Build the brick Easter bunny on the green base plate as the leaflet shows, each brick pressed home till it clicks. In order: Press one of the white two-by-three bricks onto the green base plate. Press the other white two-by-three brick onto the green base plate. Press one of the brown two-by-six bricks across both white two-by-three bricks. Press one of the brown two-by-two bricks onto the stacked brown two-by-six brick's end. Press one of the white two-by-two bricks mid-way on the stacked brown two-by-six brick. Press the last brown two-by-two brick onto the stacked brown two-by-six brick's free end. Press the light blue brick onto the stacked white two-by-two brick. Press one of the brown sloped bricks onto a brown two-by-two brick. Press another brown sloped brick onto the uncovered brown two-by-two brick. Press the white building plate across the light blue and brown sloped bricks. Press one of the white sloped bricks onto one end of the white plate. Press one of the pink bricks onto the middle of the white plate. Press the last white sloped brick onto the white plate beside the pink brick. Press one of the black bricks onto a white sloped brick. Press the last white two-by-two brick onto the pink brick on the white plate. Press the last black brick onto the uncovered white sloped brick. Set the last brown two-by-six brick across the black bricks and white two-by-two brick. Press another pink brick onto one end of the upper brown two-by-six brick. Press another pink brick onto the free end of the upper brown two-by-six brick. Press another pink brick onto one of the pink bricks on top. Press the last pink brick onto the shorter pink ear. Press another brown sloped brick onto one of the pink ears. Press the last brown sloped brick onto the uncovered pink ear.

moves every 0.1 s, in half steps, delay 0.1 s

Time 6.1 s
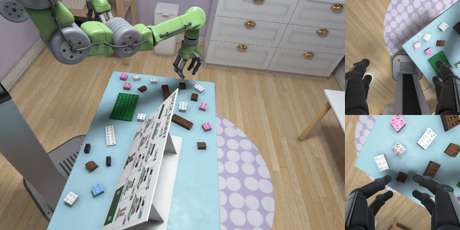C549 R528670460499600500419499442042t518471647i518529647m482529647r482471647e471603412 L431638483500600500573500431126t518574647i518426647m482426647r482574647e369603452

R575498505500470497500
R544502504501484499500
hold
hold
R504506504
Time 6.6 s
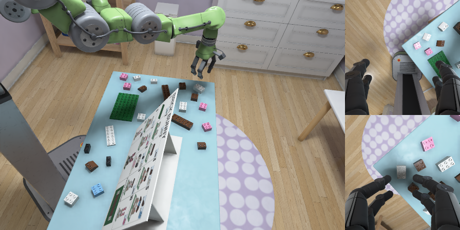C549 R543668461500600500435500424042t518471647i518529647m482529647r482471647e484595417 L431638482500600500573500431126t518574647i518426647m482426647r482574647e368603452

hold
hold
R506516502e486512498 L507514501e486508495
R506532502e486528498 L504530501e486524495
R506548502e486542498 L503546500e484538494
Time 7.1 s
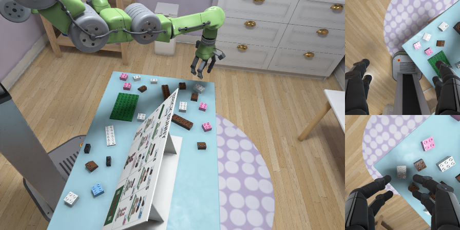C549 R543669461500600500435501424042t518471647i518529647m482529647r482471647e484596417 L431639482500600500573500431126t518574647i518426647m482426647r482574647e369604452

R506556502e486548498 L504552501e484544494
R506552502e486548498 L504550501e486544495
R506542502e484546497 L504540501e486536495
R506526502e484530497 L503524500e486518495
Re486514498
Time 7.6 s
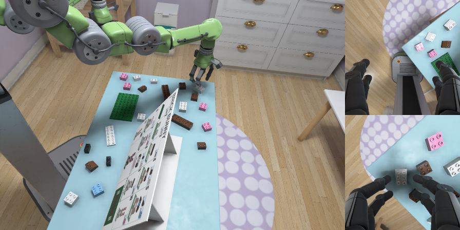C549 R543681461500600500434500424042t518471647i518529647m482529647r482471647e484607417 L431650483500600500573500431126t518574647i518426647m482426647r482574647e368615452

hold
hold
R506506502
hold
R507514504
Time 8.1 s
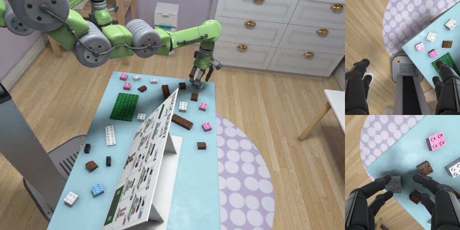C549 R543681461500600500434500424042t518471647i518529647m482529647r482471647e483608417 L431651482500600500573500431126t518574647i518426647m482426647r482574647e368616452

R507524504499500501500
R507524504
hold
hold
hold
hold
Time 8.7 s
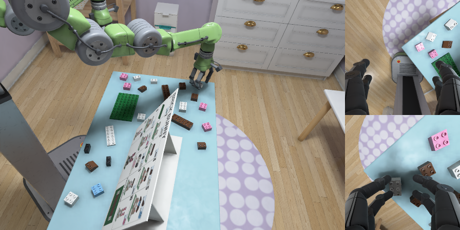C549 R543684461500600500434500425042t518471647i518529647m482529647r482471647e485608418 L431651482500600500573500431126t518574647i518426647m482426647r482574647e368616452

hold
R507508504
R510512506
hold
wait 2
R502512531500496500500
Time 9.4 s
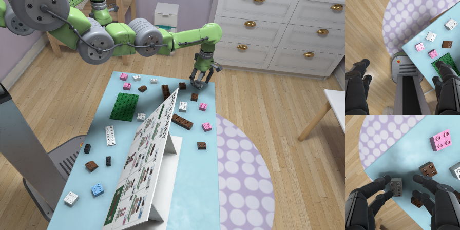C549 R544685462500600500434500424042t518471647i518529647m482529647r482471647e485608418 L431651483500600500573500431126t518574647i518426647m482426647r482574647e368616452

R496518555499494499500
R499526547
R504536522
R509540505503500500500
R510538504t500503500i500497500m500497500r500503500
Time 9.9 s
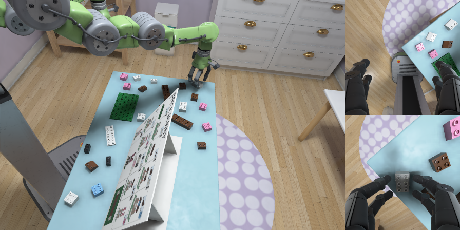C549 R542689469500600499436499423042t518471647i518529647m482529647r482471647e487605424 L431651483500600500573500431126t518574647i518426647m482426647r482574647e368616452

R510528504t500509500i500494500m500494500r500505500
R510516506t500510500r500506500
R509512505t500505500i500494500m500494500r500506500
Ri500494500m500494500r500506500
Rt500507498i500490497m500490497r500509497
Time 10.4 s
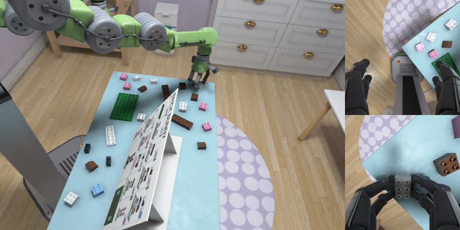C549 R542693469500600500436501423030t518479647i518524647m482523647r482477647e488606424 L431651482500600500573500431126t518574647i518426647m482426647r482574647e368616452

R509506505t500521492i500472488m500473488r500527488
R507488504t500532484i500458476m500459476r500542476
R500466503
R474454490499508501500t500529485i500461478m500462479r500538479 L504502501
R442456475499516501500t500527486i500462479m500463480r500536480
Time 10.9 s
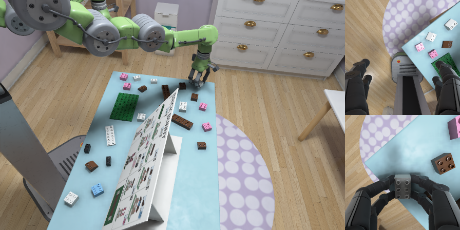C549 R542689469501600500437501423025t518481646i518521646m482521646r482480646e486607423 L431651483500600500573500431126t518574647i518426647m482426647r482574647e368616452

R416472465499524501500t500527487i500462480m500464481r500536481
R404490460499530501500
R400504459499534501500t500527486i500461478m500462479r500537480
R400508459499538501500
R400508459499540504500
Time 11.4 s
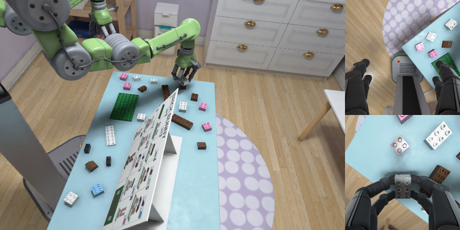C549 R520682460501600500421501439025t519481646i518522646m482521646r482480646e464619409 L431650482500600500573500431126t518574647i518426647m482426647r482574647e368616452

R400508459499540504500
R398508458497540503500
R398508458499540501500t500529485i500460477m500461478r500538479
R398508458500540503500
R398508458500540503500e426498426 Le484500494
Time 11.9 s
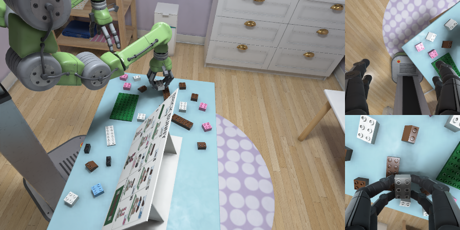C549 R493682449501600500405501470025t519481646i518521646m482521646r482480646e443626393 L431651483500600500573500431126t518574647i518426647m482426647r482574647e369616452

R398508458497536503500
R401510458497534503500
R408518462499530501500
R420526467500524503500
R450538477500514503500e480514450
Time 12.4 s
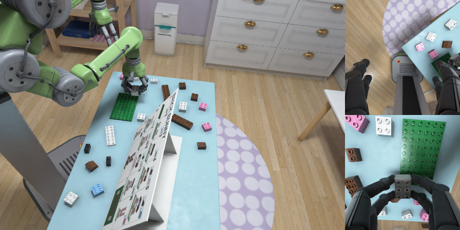C549 R467683439501600500400501502025t519481646i518521646m482521646r482480646e427627374 L431651483500600500573500431126t518574647i518426647m482426647r482574647e369616452

R480542490e491516474
R497530497e498510487
Re499500492
hold
hold
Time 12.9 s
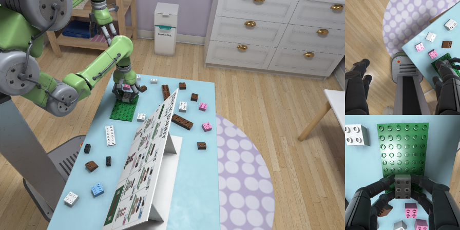C549 R460690435500600500400500508025t519481646i518521646m482521646r482480646e425631369 L431651483500600500573500431126t518574647i518426647m482426647r482574647e369616452

hold
hold
R503504500
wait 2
R501506501499498501500
R501510501496496502500
R501512501
R503512500
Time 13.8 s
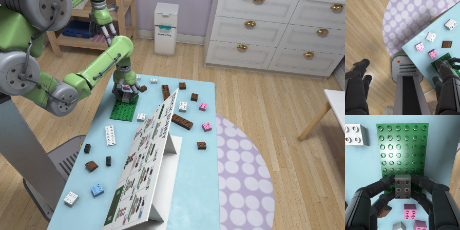C549 R459690435500600499400500506025t519481646i518521646m482521646r482480646e425631369 L431651483500600500573500431126t518574647i518426647m482426647r482574647e369616452

R506508500
R506506502
R503506503
R500506500
hold
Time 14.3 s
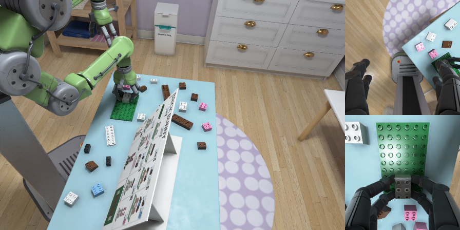C549 R459691436500600498400500506025t519481646i518521646m482521646r482480646e425631370 L431651482500600500573500431126t518574647i518426647m482426647r482574647e369616452

R503508497
R503520497
R504530498
R503530500
Rt500531483i500456474m500457474r500542475
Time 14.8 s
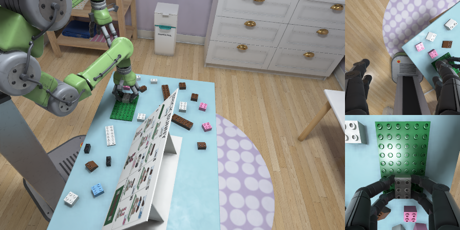C549 R459692436500600499400500506025t519481646i518522646m482521646r482480645e425631370 L430650482500600500573500431126t518574647i518426647m482426647r482574647e369616452

Rt500532482i500455472m500455472r500544473
Rt500533482i500454472r500544472
R503524497t500526488i500463481m500464481r500535481
R501516499t500509497i500486496m500486496r500513496
R503510500t500499500i500500501m500500501r500500501
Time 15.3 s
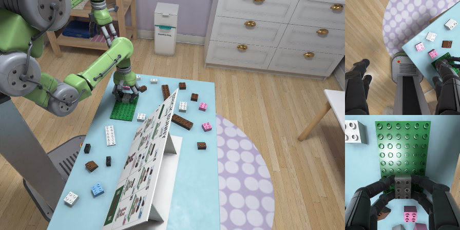C549 R459692436500600499400500506025t519481645i518522646m482521645r482480645e425631370 L431651482500600500573500431126t518574647i518426647m482426647r482574647e369617453

R503506500t500499500i500501500m500501500r500499500
Rt500499500i500502500m500502500r500499500
R503506500t500498500i500501500m500502500r500498500
R503500500t500495500i500505500m500505500r500494500
R503482500t500493500i500506500m500506501r500493501
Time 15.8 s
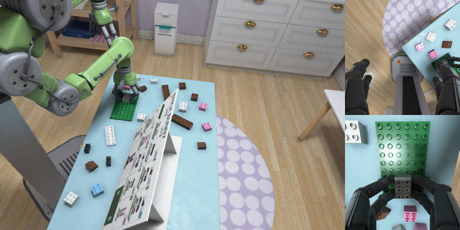C549 R459692436500600498400500506031t519478646i518524646m482523646r482478646e425631370 L431651483500600500573500431126t518574647i518426647m482426647r482574647e369616452

R506458502i500504501r500494501
R525436508t500497501i500502501r500497501
R548430518
R577450531
R599480539500502500500i500500499
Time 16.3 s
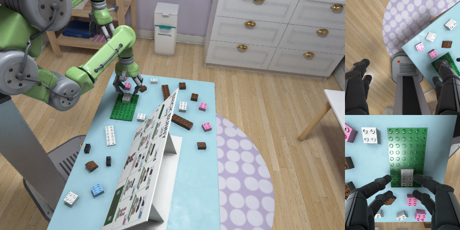C549 R464679437500600499400500506043t519471647i518529647m482529647r482471647e427627374 L431650482500600500573500431126t518574647i518426647m482426647r482574647e369616452

R610504539
R614516529
R615522509501502499500
R616522490
R610522469501502499500
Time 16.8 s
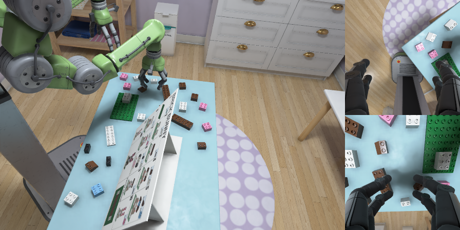C549 R491678445499600499400499507042t519471647i518529646m482529647r482471647e441627391 L431651483500600500573500431126t518574647i518426647m482426647r482574647e369616452

R605520454
R597522445500502497500
R589522442500502497500
R568522453
R549520469
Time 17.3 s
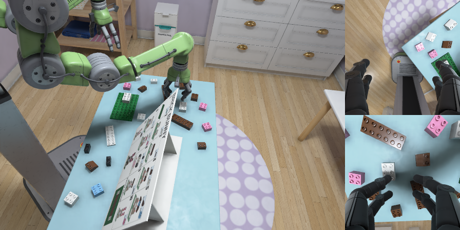C549 R517682433499600499400499509043t519471647i518529646m482529647r482471647e454626394 L431651483500600500573500431126t518574647i518426647m482426647r482574647e369616452

R527514484
hold
hold
R501506501
hold
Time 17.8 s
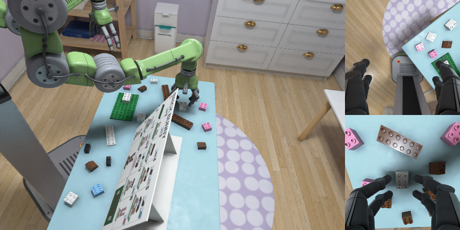C549 R523684428500600499400500509043t519471647i518529646m482529647r482471647e458626394 L431651483500600500573500431126t518574647i518426647m482426647r482574647e369616452

hold
R504506501
hold
R503506503
hold
R504506501
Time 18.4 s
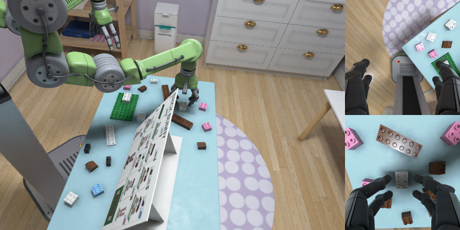C549 R523684429500600499400500509043t519471647i518529646m482529647r482471647e457626394 L431651483500600500573500431126t518574647i518426647m482426647r482574647e369616452

hold
R506516500e486494495
R506532500
R506542500
R504544501
R504532501t500506500i500495500m500494500r500506500
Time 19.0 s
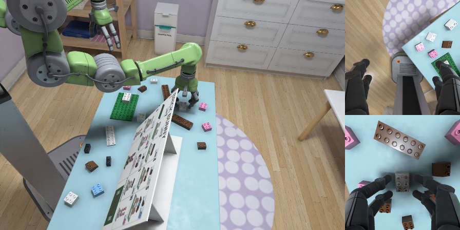C549 R523689429500600499400500509043t519471647i518529646m482529647r482471647e458627394 L431651483500600500573500431126t518574647i518426647m482426647r482574647e369616452

R504520501i500490500m500490500r500511500
R503512500t500506500i500490500m500495500r500505500
Rt499506500i500496500m500495500r500506500
Rt499502499m500498499r500503499
Rt500514495i500481493m500479492r500522492
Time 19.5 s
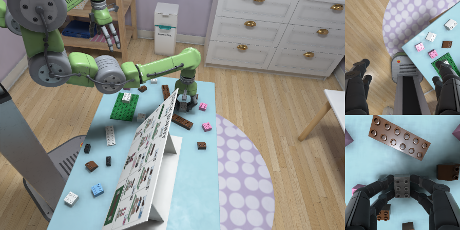C549 R523693429500600499400500509029t519478647i518522647m482523647r482477647e458628394 L431651483500600500573500431126t518574647i518426647m482426647r482574647e369616452

R500494503t500526487i500463481m500462480r500538480
R496472504t500533482i500454471m500453470r500547470
R481456512t500533482
R455448527i500455471 L503504500
R431448535m500454470
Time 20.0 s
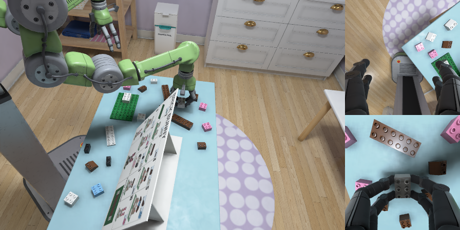C549 R520686430500600499400500509025t518480645i518521646m482521646r482480646e456627393 L431651483500600500573500431126t518574647i518426647m482426647r482574647e369616452

R419450540
R412454542
R409456539500498503500
R405466526
R398480506
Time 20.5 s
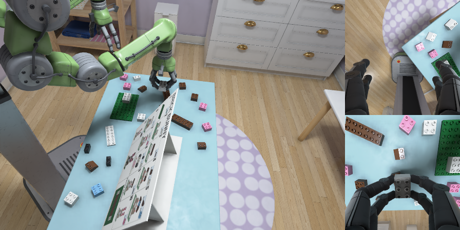C549 R497672440501600500400501508025t518480645i518521646m482521646r482480646e444624391 L431651483500600500573500431126t518574647i518426647m482426647r482574647e369616452

R398498482
R404518458
R416534438
R425544428
R433548427
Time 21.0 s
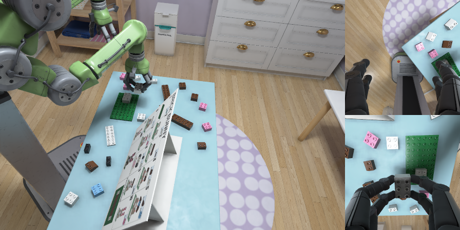C549 R472674431501600500400501508025t518480645i518521646m482521646r482480646e427625376 L431651482500600500573500431126t518574647i518426647m482426647r482574647e369616452

R439546430
R451542443499498501500
R468538461
R485530478
R497516492
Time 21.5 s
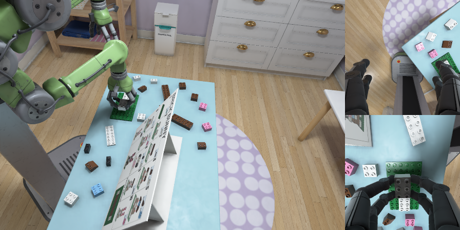C549 R458684417500600500400500507025t518480645i518521646m482521646r482480646e413626358 L431651482500600500573500431126t518574647i518426647m482426647r482574647e369616452

hold
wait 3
R504502498
hold
Re500540484
hold
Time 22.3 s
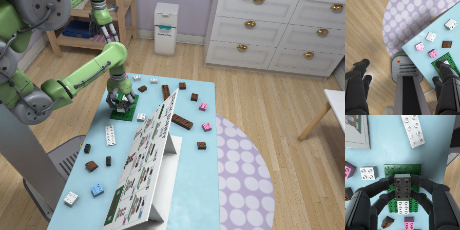C549 R458684416500600499400500507025t518480645i518521646m482521646r482480646e412626357 L431651482500600500573500431126t518574647i518426647m482426647r482574647e369616452

hold
R503520500
R503536500
R504534501500502503500
R504520501
R504512501500500500500
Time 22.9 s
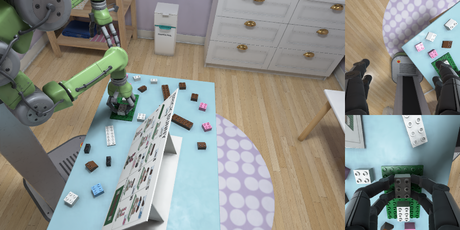C549 R458690416499600499400499508025t518480645i518521646m482521646r482480646e412628357 L431651482500600500573500431126t518574647i518426647m482426647r482574647e369616452

R503510500
R503508500
R501504499
R504504498
R507504498
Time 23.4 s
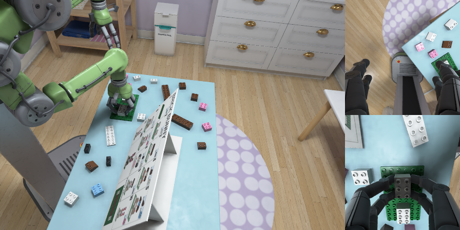C549 R457691416499600499400499508025t518480645i518521645m482521646r482480646e412628357 L431651482500600500573500431126t518574647i518426647m482426647r482574647e369616452

R507504501
R503506503
R503518503
R503528500
R501528499
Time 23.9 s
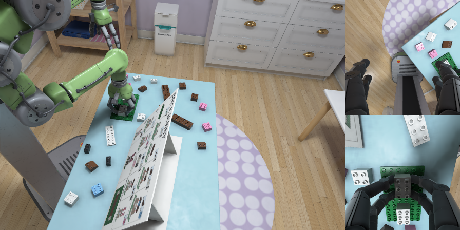C549 R458692416500600500400500508025t519480645i518521645m482521645r482480646e412629357 L431651482500600500573500431126t518574647i518426647m482426647r482574647e369616452

hold
hold
R503516500t500525488i500464482m500463481r500537481
R504508498t500509497i500486496m500486496r500514496
R504506498t500499500i500500501m500500501r500500501e497502482
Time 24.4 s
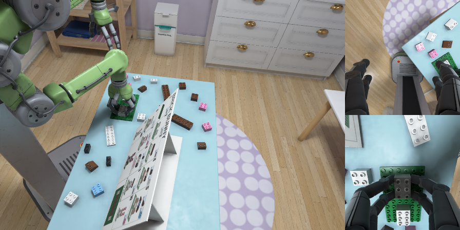C549 R458692416500600499400500508025t519480645i518521645m482521645r482480646e412629357 L431651482500600500573500431126t518574647i518426647m482426647r482574647e369617452

R503506500500500500500t500499500i500501500m500501500r500499500
R503504500t500498500i500501500m500501500r500498500
R503500500t500498499i500501499m500501499r500498499
R504484501t500495500i500504500m500504500r500494500
R506462502500498500500t500494501i500505500m500505500r500493500
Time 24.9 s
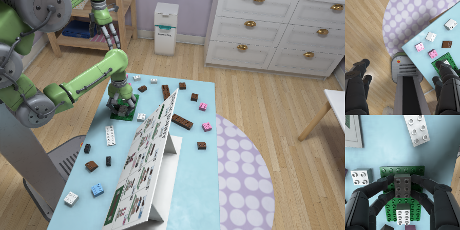C549 R458691416500600500400500508031t519477645i518524646m482524646r482477646e412630357 L431651482500600500573500431126t518574647i518426647m482426647r482574647e369617452

R518440510500492500500t500496501r500495501
R533432524500484500500t500498501i500503501
R556446542499476501500
R574470558499468501500
R586494566500462500500
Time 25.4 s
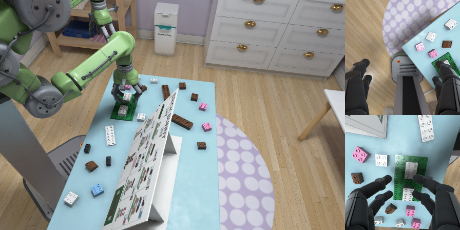C549 R466676422500600499400500494042t519471647i518529647m482528646r482471647e417626364 L431651482500600500573500431126t518574647i518426647m482426647r482574647e369617452

R589508566500460500500m500501501
R593514558500458500500
R596516548501456499500
R600520519501456499500
R601520491501454499500
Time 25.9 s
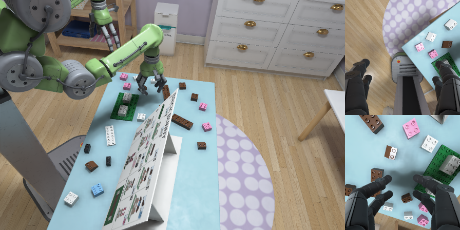C549 R489678437499600499409499458042t519471647i518529647m482529647r482471647e435627384 L431651483500600500573500431126t518574647i518426647m482426647r482574647e369617452

R594520460501454499500
R584520435501456499500
R573520418501460499500
R566518414501462499500
R562516416500466497500
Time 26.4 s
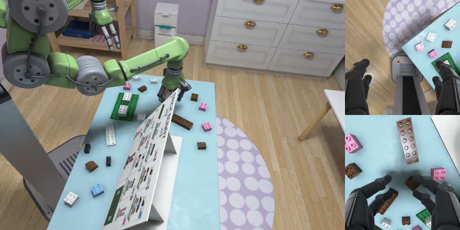C549 R511681423499600500432499426042t519471647i518529647m482529647r482471647e446625388 L431651482500600500573500431126t518574647i518426647m482426647r482574647e369617452

R555516423499470499500
R543518439499478499500
R532518458499488499500
R517516481499494499500
R508508494
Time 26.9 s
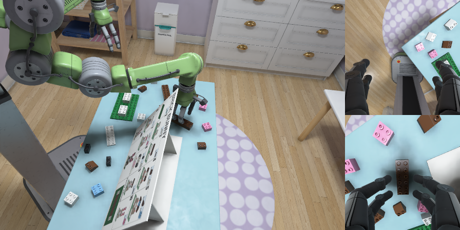C549 R522684407500600500449500414042t519471647i518529647m482529647r482471647e451625386 L431651482500600500573500431126t518574647i518426647m482426647r482574647e369617452

hold
Re487528497
hold
hold
R503524503
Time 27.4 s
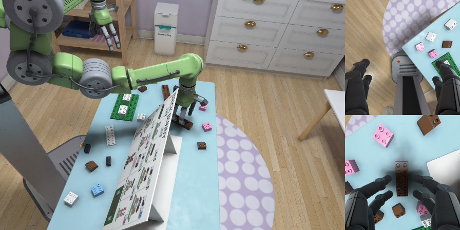C549 R522684406500600500449500414042t519471647i518529647m482529647r482471647e451626386 L431651482500600500573500431126t518574647i518426647m482426647r482574647e369617452

R503542503
R503548500
R504538501t500503500i500497500m500497500r500503500
R503526500t500508500i500491500m500491500r500509500
R503516500t500504499i500494499m500494499r500506499
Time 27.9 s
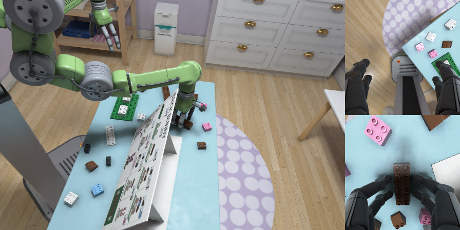C549 R522692407500600500449500414039t519473647i518528647m482528647r482472647e451628386 L431651482500600500573500431126t518574647i518426647m482426647r482574647e369617452

Rt500515496i500478493m500478493r500522493
R504506501t500503500i500499500m500496500r500501500
Rt500505499i500492498m500491498r500509498
R504502501t500518493i500473489m500473489r500528489
R503484500t500530484i500457474m500457474r500544474
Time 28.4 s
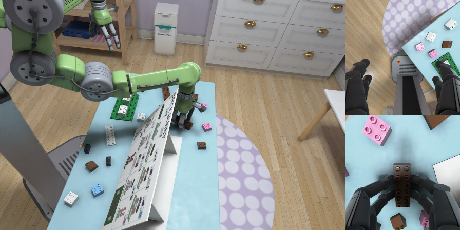C549 R522693407500600500449500414028t519478646i518522646m482522647r482478646e451629386 L431651482500600500573500431126t518574647i518426647m482426647r482574647e369617452

R503462503t500533482i500454471m500454470r500546470
R497442516501506501500r500545471
R488432532501514501500i500455472m500455471
R476440557499524501500
R465460579499530501500
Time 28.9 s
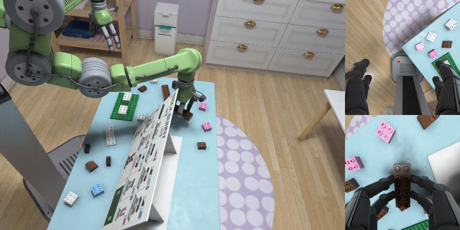C549 R520679411501600500443501418025t519480645i518520646m482520646r482480646e450625386 L431651482500600500573500431126t518574647i518426647m482426647r482574647e369617452

R459480592500536503500
R456492595501538501500
R450498592501540501500
R441500584501542501500
R427500564501544501500
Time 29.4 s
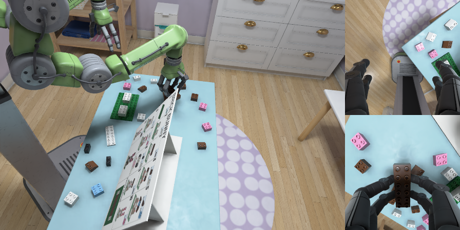C549 R505674437500600500417500444025t519480645i518520646m482520646r482480646e447626392 L431651483500600500573500431126t518574647i518426647m482426647r482574647e369617452

R413500543501544501500
R404500511501544501500
R403500483500542503500
R406500462500540503500
R409500452500540503500
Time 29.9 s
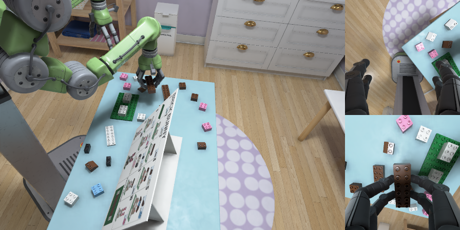C549 R480673438501600500402501480025t519480645i518520646m482520646r482480646e433629382 L431651482500600500573500431126t518574647i518426647m482426647r482574647e369616452

R410506447499536501500
R415516448499532501500
R431538457500526503500
R453558469500518503500e471506437
R476562484e483506458
